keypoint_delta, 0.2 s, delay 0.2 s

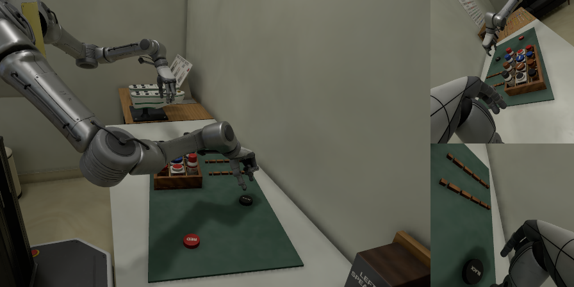R 150 544 857, 36 91 -20, 49 0 87, 32, tips 13 18 134, 16 84 136, 7 47 80, -11 44 71. L -210 425 1369, 0 100 0, -64 0 77, 60, tips 12 -13 134, 26 -89 136, 7 -89 135, -11 -44 71. Base. Camera 636, 3 43 90, 100 -7 0

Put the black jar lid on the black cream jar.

R504540498502500499502499499t500500500i500500500m500500500r500500500 L500500500497500504502500497t500500500i500500500m500500500r500500500 B500500500
